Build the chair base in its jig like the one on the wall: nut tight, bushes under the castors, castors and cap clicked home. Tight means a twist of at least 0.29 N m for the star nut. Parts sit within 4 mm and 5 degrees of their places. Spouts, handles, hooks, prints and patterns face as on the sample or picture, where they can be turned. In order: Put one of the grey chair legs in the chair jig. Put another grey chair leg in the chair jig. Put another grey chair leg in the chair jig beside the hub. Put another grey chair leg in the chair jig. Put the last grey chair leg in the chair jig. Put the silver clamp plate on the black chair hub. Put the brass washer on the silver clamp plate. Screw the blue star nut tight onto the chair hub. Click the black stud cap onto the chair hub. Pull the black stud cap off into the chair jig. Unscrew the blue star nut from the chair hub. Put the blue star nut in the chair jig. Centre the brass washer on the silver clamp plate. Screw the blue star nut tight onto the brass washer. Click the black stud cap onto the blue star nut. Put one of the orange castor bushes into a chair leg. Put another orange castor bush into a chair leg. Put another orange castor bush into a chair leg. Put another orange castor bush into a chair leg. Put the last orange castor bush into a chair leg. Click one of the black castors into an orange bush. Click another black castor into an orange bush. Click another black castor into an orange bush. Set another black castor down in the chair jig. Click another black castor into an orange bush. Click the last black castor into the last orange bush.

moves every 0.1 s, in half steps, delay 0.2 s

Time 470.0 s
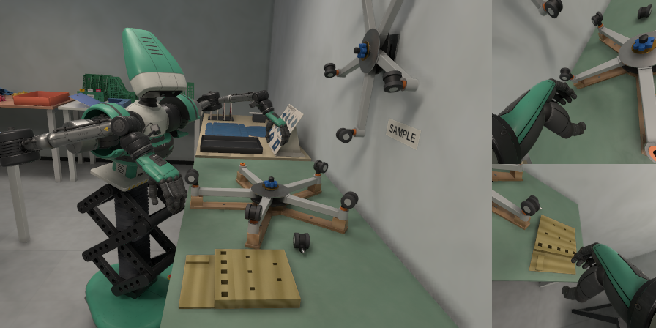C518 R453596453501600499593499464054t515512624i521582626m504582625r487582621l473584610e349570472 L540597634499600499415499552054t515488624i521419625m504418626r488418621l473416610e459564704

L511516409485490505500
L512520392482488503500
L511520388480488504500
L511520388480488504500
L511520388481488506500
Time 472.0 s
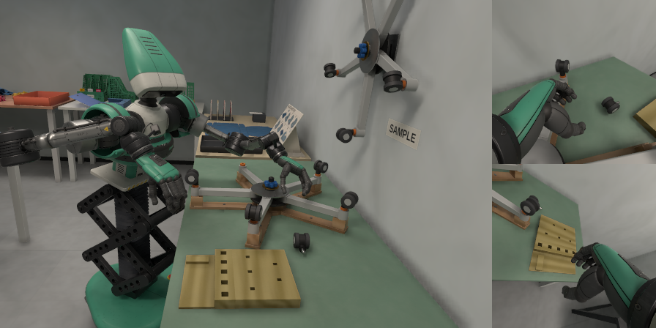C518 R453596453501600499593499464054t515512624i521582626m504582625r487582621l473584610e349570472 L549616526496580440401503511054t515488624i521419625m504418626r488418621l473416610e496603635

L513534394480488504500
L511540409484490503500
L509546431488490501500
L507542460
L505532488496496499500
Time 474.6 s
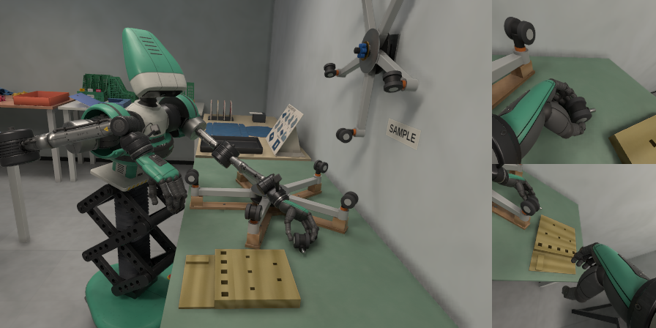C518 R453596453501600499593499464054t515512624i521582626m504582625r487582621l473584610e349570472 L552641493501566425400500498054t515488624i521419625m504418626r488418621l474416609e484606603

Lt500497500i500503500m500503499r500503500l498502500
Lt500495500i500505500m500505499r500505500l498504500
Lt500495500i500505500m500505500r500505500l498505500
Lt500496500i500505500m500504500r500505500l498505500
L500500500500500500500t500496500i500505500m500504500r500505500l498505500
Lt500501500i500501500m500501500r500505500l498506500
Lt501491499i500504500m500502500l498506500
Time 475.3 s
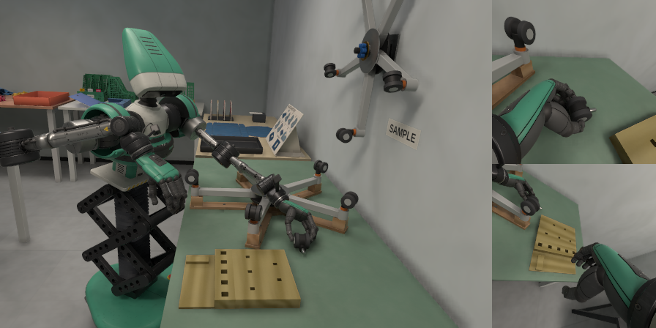C518 R453596453501600499593499464054t515512624i521582626m504582625r487582621l473584610e349570472 L552641493502566425400500498044t515483624i521424625m504424625r488425621l475420609e484606603

Lt502479496i499509498m500504499l498504500
Lt502471493i499514497m500507498l498501501
Li499515497m500508498
Lt502473492i500518496m500511497r500503500l499503500
hold
hold
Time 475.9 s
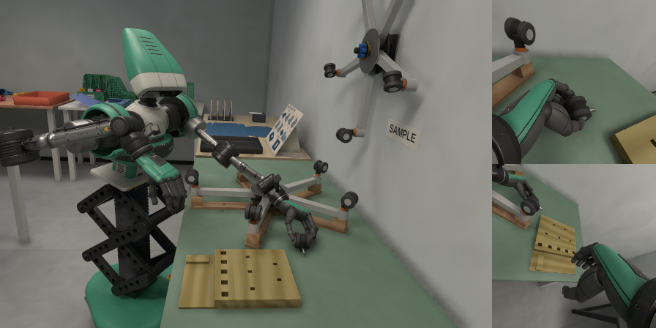C518 R453596453501600499593499464054t515512624i521582626m504582625r487582621l473584610e349570472 L552641493502567425400500498041t515480624i521425625m504424625r488428621l474425609e484606603

Lt502473493r500501500l498501500
L500498500
L500486500
L500466500
L500436500t502476494i499516497m500510498r500499500l499502500
L498412501t502481496i499513497m500508498
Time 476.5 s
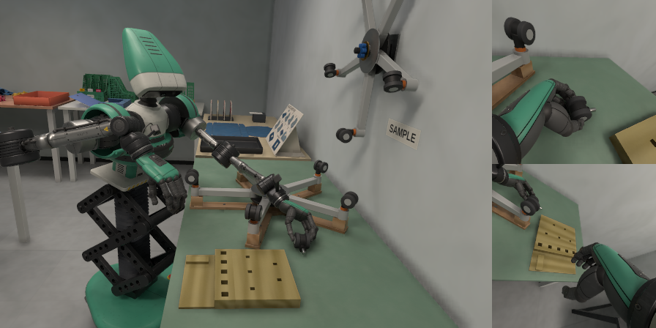C518 R453596453501600499593499464054t515512624i521582626m504582625r487582621l473584610e349570472 L552640493502567425400500498040t515480624i521425625m504424625r488431622l474427609e484606603

L498394501t502478495i499514497m500509498
L499386502500502500500t502475494i500516497e523460506
L494384516501506496500t503472492i500517496m500510497e527464521
L489392532502510491500e528476540
L480418558503518482500e529502571
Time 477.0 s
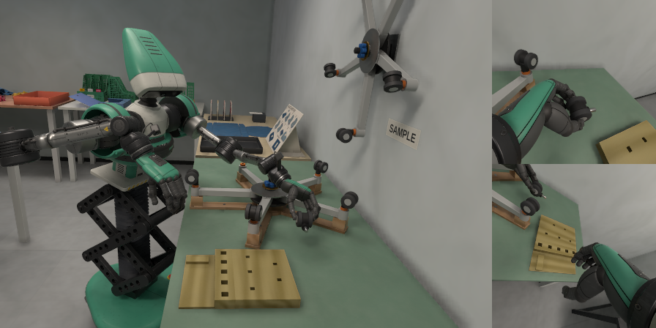C518 R453596453501600499593499464054t515512624i521582626m504582625r487582621l473584610e349570472 L552619494501566425400500498041t515480624i521425625m504425625r487430622l473429609e488600605

L473446577505524476500e528518596
L469478586507528473500e521526608
L468492584507530473500
L469500580506532471500
L470500575506530471500
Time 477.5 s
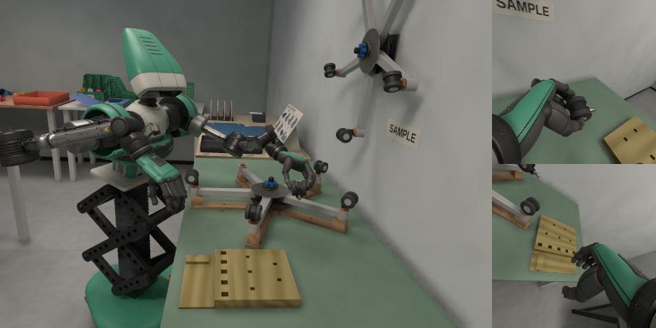C518 R453596453501600499593499465054t515512624i521582626m504582625r487582621l473584610e349570472 L547601508501569427402516514040t515480624i521425625m504425625r487430622l473429609e495600623

L473500572507530473500
L475500570507530473500
L474500568504530472500
L474502566504530472500e489474591
L477500565507530473500e487466585
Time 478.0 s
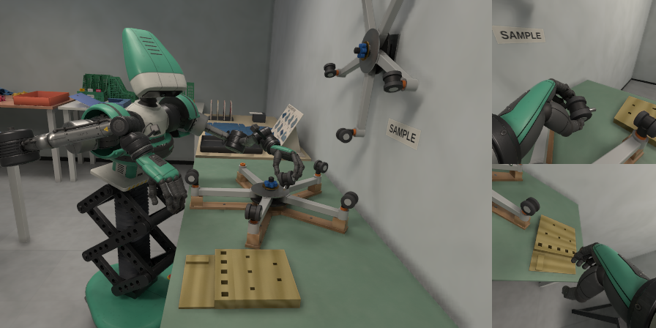C518 R453596453501600499593499464054t515512624i521582626m504582625r487582621l473584610e349570472 L540600528500573431416537539040t515480624i521425625m504425625r487430622l473429609e495602648

L479498563507530473500e483462578
L478498561507530473500
L478500561504530472500
L478502561504530472500
L480500560507530473500
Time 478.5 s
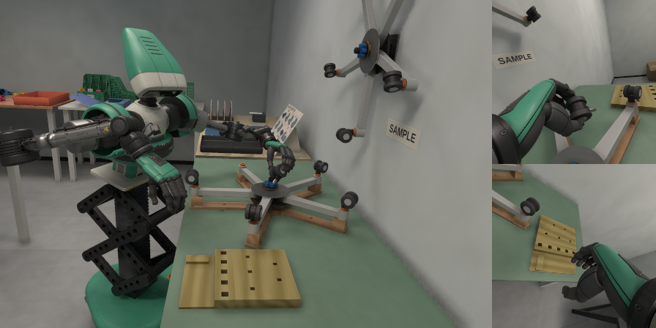C518 R453596453501600499593499464054t515512624i521582626m504582625r487582621l473584610e349570472 L534600544501576435440553560040t515480624i521425625m504425625r487430622l473429609e492594669

L480498558507528473500
L479498556507530473500
L479500556506530471500
L481500558504530472500
L480500558504530472500
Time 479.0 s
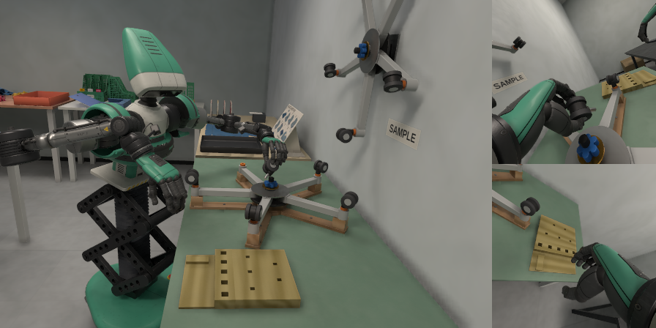C518 R453596453501600499593499465054t515512624i521582626m504582625r487582621l473584610e349570472 L529601558504578438468560573040t515480624i521425625m504425625r487430622l473429609e485588682

L479500556507530473500t501473492
L479500556507528473500
L480500558507528473500
L480500560506530471500
L480500560506530471500
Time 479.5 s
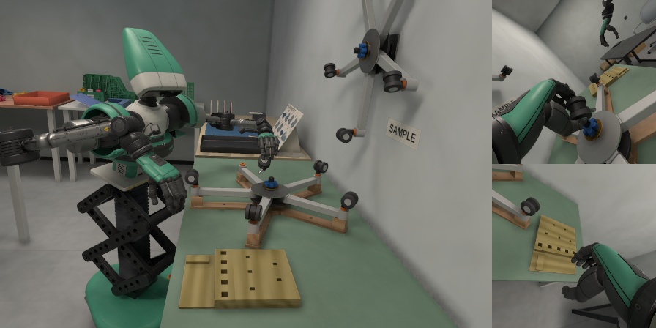C518 R453596453501600499593499464054t515512624i521582626m504582625r487582621l473584610e349570472 L524600572508579440503560580040t515480624i521425625m504425625r487430622l473429609e478587691

L480500560507528473500
L478500561507528473500
L479500563507530473500
L477502565507530473500
L479502569507528473500
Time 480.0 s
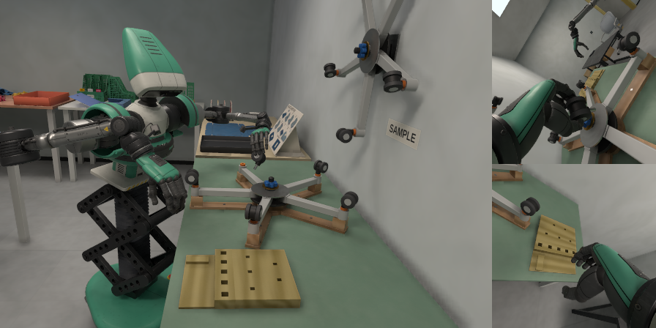C518 R453596453501600499593499464054t515512624i521582626m504582625r487582621l473584610e349570472 L518600589514580441540550577040t514480624i521425625m504425625r487430622l473429609e471579698

L477502569507528473500
L475500572507530473500e457440517
L474500574506530471500e456448513
L473500579506528471500e453460512
L472502581509528472500t503473492i499517496r500501500e448474515
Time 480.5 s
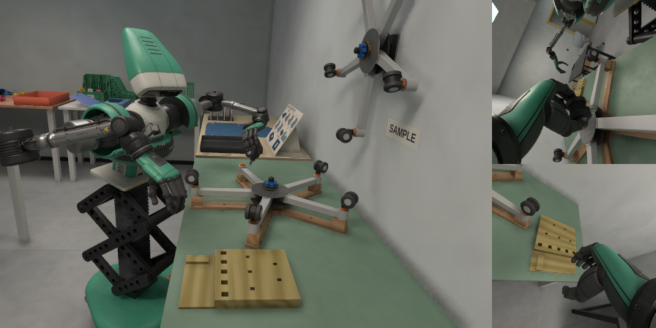C518 R453596453501600499593499464054t515512624i521582626m504582625r487582621l473584610e349570472 L513601604518579441566535566040t514480624i521425625m504424625r487430622l473429609e461562703

L471504586509528472500e448488515
L471508588507528473500e446498516
L474518581506526477500e450504515
L476530567507520481500e459506510
L486534544505512488500e477508507
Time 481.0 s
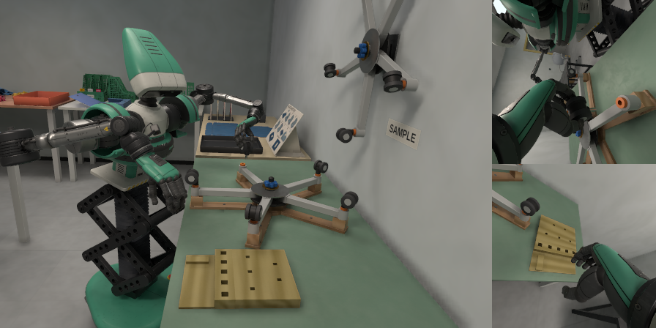C518 R453596453501600499593499465054t515512624i521582626m504582625r487582621l473584610e349570472 L505601626523576439588510546040t515480624i521425625m504425625r487431622l473429609e448556707

L495530520e493510504
L500516506502502499500e502508501
hold
hold
hold
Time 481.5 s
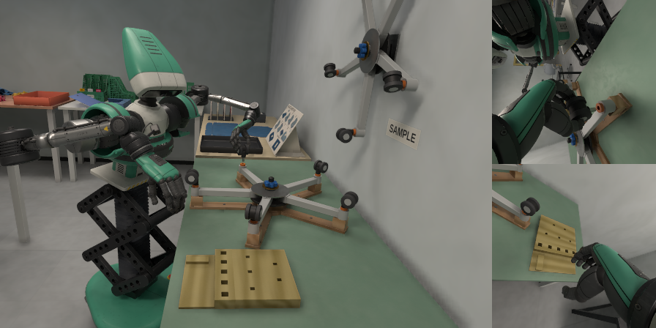C518 R453596453501600499593499464054t515512624i521582626m504582625r487582621l473584610e349570472 L502607635524575439593501537040t515480624i521425625m504425625r487431622l473429609e442558709

hold
L499502498500498500500
L499504496500496500500
L497506497500494500500
L498504499
L498508501
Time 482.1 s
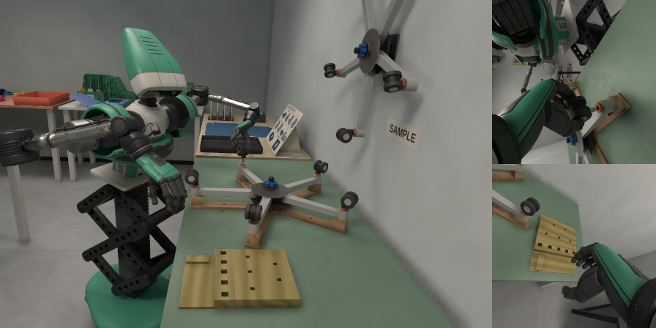C518 R453596453501600499593499464054t515512624i521582626m504582625r487582621l473584610e349570472 L502608635524576439593501538040t515480624i521425625m504425625r487431622l473429609e442558709

L500512500
L500514500
L500512500
hold
Lt501473493
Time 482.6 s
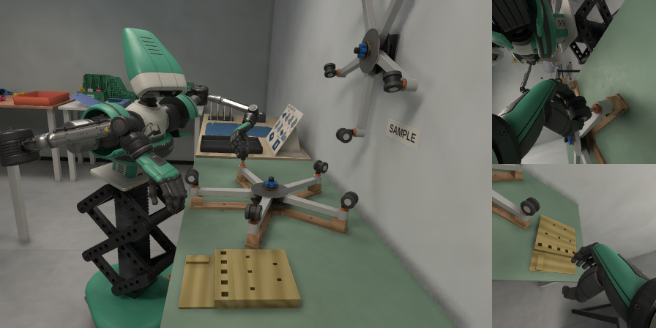C518 R453596453501600499593499464054t515512624i521582626m504582625r487582621l473584610e349570472 L502610635525576440592501539040t515480624i521425625m504425625r487431622l473429609e442558709

hold
hold
L501506502t503460485i499524493m501514496
L501514502t505452479i499529491m501517495
L500520500t506450477i499531490m501519494
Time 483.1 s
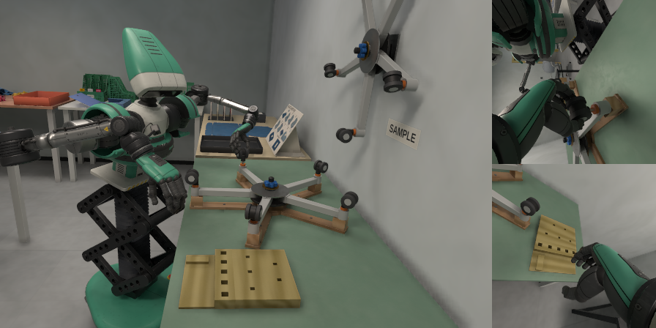C518 R453596453501600499593499464054t515512624i521582626m504582625r487582621l473584610e349570472 L501612635525576440592501540040t515480624i521425625m504425625r487431622l473429609e442558709

L500522500r500502500l500502500
L500522500i500532490
L499524498
L499528498
L501532498t507450476i501531490m500518495r501502500
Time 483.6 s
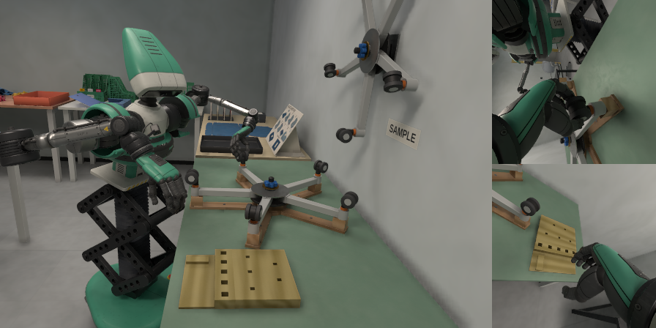C518 R453596453501600499593499465054t515512624i521582626m504582625r487582621l473584610e349570472 L501615635526575439592501540039t514479624i519425625m504425625r487431622l473431609e442558709

L503530497503500503500
hold
hold
L503518497
L503506497
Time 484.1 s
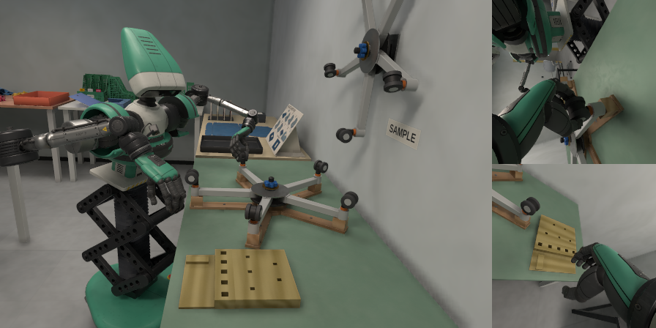C518 R452596453501600499593499465054t515512624i521582626m504582625r487582621l473584610e349570472 L501616635526575439591502541039t512479624i521425625m503425625r486431622l473431609e442558709

L503498497
L501494498
L499494496
hold
L499496498
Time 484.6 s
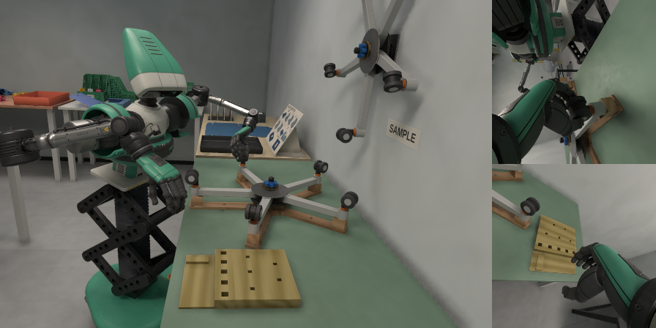C518 R453596453501600499593499464054t515512624i521582626m504582625r487582621l473584610e349570472 L502615635525576440592502540039t515479624i522425625m504425625r487432622l473431609e442558709

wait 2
L502500499
L504502501499502498500
L509502502499504498500
L511502503
L512502505502502499500t504451477
L514502504502502499500
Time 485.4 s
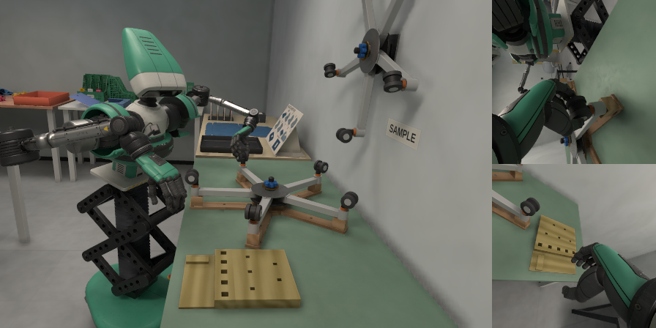C518 R452596453501600499593499464054t515512624i521582626m504582625r487582621l473584610e349570472 L502615635524575439592501539039t516479624i522425626m504424626r488433622l473431609e443559708

hold
Lt503453477i498535488m501521493
L504502501501498498500
L499502498501496498500
L498502499t502454478i497535489
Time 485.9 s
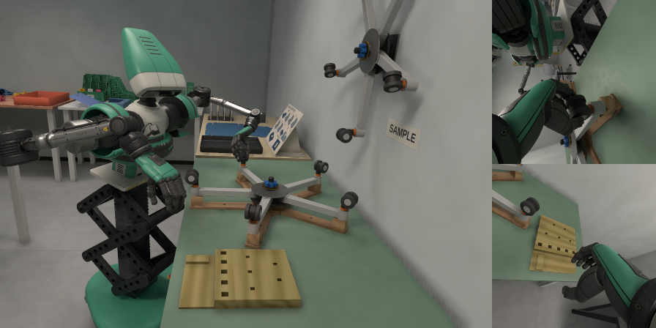C518 R452596453501600499593499464054t515512624i521582626m504582625r487582621l473584610e349570472 L503615636523576439593502537039t516476624i522423626m504422626r488433622l473431609e445559708

hold
hold
hold
hold
L506500500
L511500501500502500500
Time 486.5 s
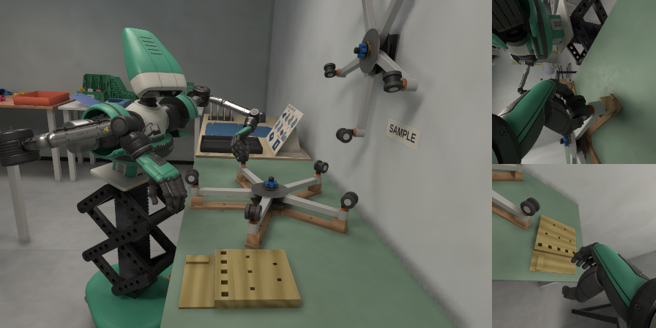C518 R453596453501600499593499464054t515512624i521582626m504582625r487582621l473584610e349570472 L502615636524576439592501538039t515477624i519423626m505423626r487433622l473431609e444559708

L513500502
L516500504501502498500t502454478
L516500504501502498500
L511500503
L502500499499496498500
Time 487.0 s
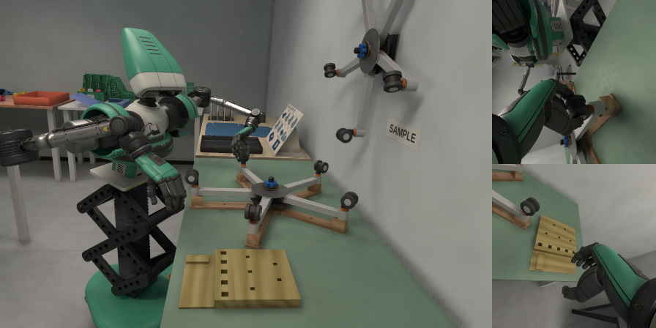C518 R452596453501600499593499465054t515512624i521582626m504582625r487582621l473584610e349570472 L503615636522576439593501536039t515476624i519422626m504422626r487433622l473431609e445560708

L494500495499492498500
L494500493
L496500495
Lt502453477i501534489m500521494
hold
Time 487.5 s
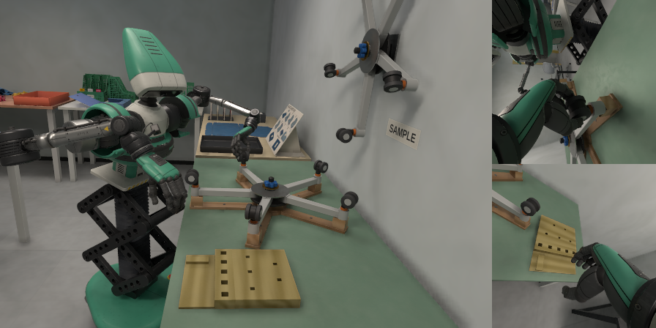C518 R453596453501600499593499464054t515512624i521582626m504582625r487582621l473584610e349570472 L503615636524575439592502538039t514477624i521423626m504423625r487433622l473431609e444559708

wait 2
Lt499474492i500518496m500511497
Lt500499500i499500500m500501500
Lt500501500i500499500m500499500r500499500l500499500
Lt500501500i500498500m500498500r500497500l500498500
Lt499501499i500498500m500498500r500496500l500497500
Lt499501499i500498500m500497500r500496500l500496500
Lt500510500i500493500m500493500r500489500l500490500
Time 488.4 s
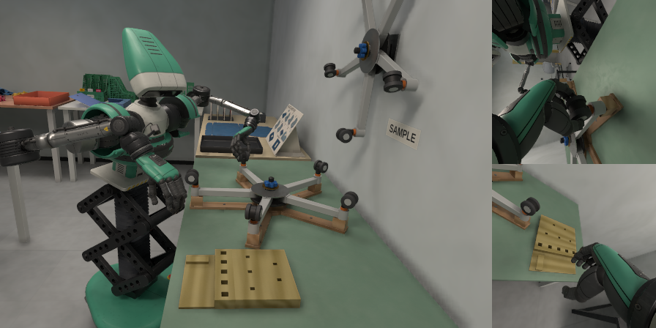C518 R453596453501600499593499464054t515512624i521582626m504582625r487582621l473584610e349570472 L503615636524575439592501539044t515481624i522422626m504421626r487433621l473430609e444559708

Lt501513500i500489499m500488499r500482500l500484500
Lt501516500i500485499m500485499r500482500l500482499
Lt500512500i500488500m500487500r500485500l500486498
Li500494500m500494500
Li499500500m500499500l500497499
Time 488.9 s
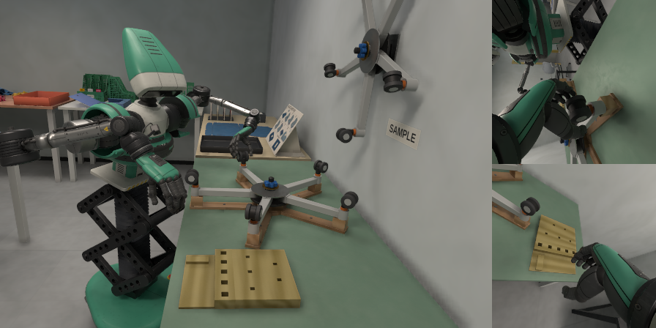C518 R453596453501600499593499464054t515512624i521582626m504582625r487582621l473584610e349570472 L503615635525575439592501538075t515496624i522407625m504406625r487411622l472409608e444559708

Li499503500m500503500
Lm500503500
L500492500i500501500
L500478500
L500454500
L500428500
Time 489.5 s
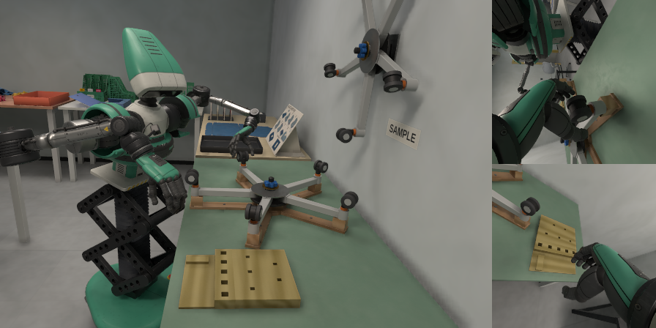C518 R453596453501600499593499464054t515512624i521582626m504582625r487582621l473584610e349570472 L503615635524575439592501538081t514501624i521406625m504405625r487406622l472404607e444559708

L500414500
L500418500
L500436500
L500456500
L499476498
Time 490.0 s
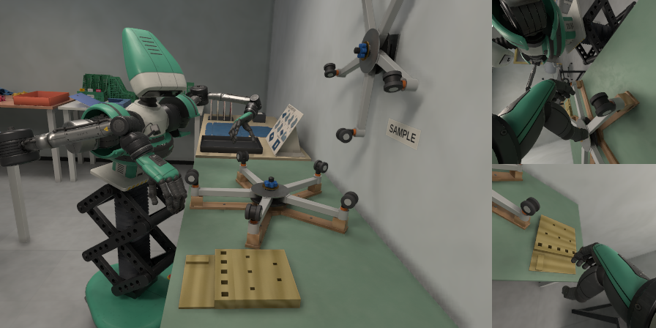C518 R453596453501600499593499464054t515512624i521582626m504582625r487582621l473584610e349570472 L503598636525576439592501539081t514501624i521406625m504405625r487406622l472404607e442558709

L500490500
L500498500
hold
hold
hold
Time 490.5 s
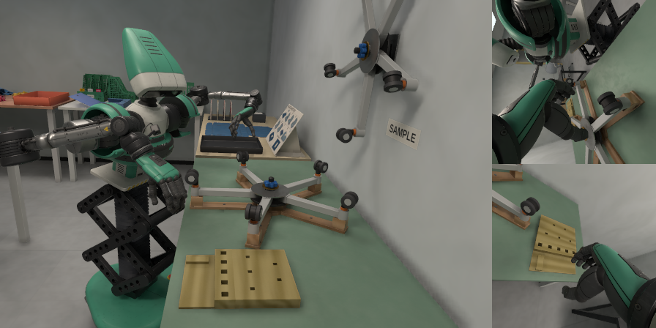C518 R453596453501600499593499464054t515512624i521582626m504582625r487582621l473584610e349570472 L503592635524576439592501538081t514501624i521406625m504405625r487406622l472404607e442558709

hold
hold
hold
hold
hold
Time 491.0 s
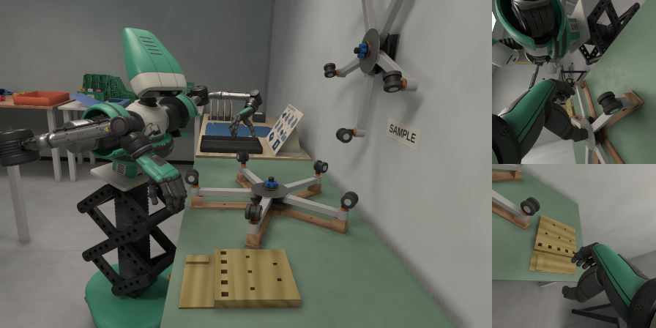C518 R453596453501600499593499464054t515512624i521582626m504582625r487582621l473584610e349570472 L503592635524575439592501538081t514501624i521406625m504405625r487406622l472404607e442558709

done
